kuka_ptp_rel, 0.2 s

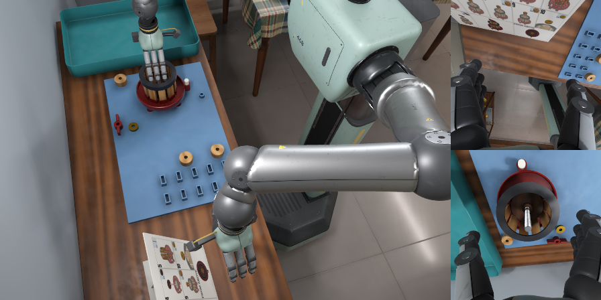R joints 113 59 -124 108 -73 7 58, 486 -361 206, 0 0 -100, 20 98 0, 126, tips 0 -83 141, 23 81 142, 0 81 142, -23 81 142. L joints -40 136 36 100 -70 31 -135, 532 358 347, 0 0 -100, 0 -100 0, 126, tips 0 76 145, 23 -74 147, 0 -74 147, -23 -74 147. Torso joints 804. Base. Camera 664 555 1183, -23 -44 -87, -91 40 4

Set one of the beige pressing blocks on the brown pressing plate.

R: PTP_REL {A1 0.21, A2 0.07, A3 0.19, A4 0.10, A5 -0.34, A6 0.16, A7 0.02}
